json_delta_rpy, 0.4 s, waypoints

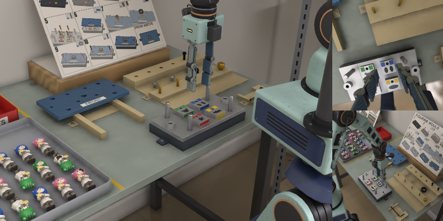R 374 127 915, 1 0 -100, 27 -96 0, 45. Base. Camera -579 741 1436, 77 -42 -48, -47 -88 2

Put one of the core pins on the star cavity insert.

{"arm": {"position": {"x": 149.7, "y": 38.4, "z": -26.6}, "rotation": {"roll": 0.0, "pitch": 0.4, "yaw": -0.6}, "grip": 0.19}, "base": {"forward": 0.0, "left": 0.1, "turn_left": 0.0}}
